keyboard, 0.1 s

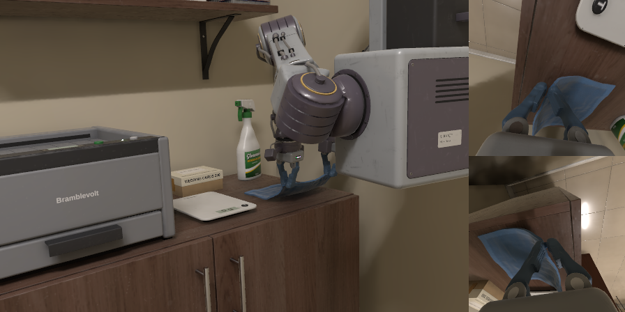R 261 288 1315, -9 99 4, 62 9 -78, 1. L 127 288 1210, -1 99 10, -62 -9 78, 1. Base. Camera 1152, -1 17 99, 100 5 0

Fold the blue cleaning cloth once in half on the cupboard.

R> d3 r7 s4 x1 L> d2 r7 s4 x1
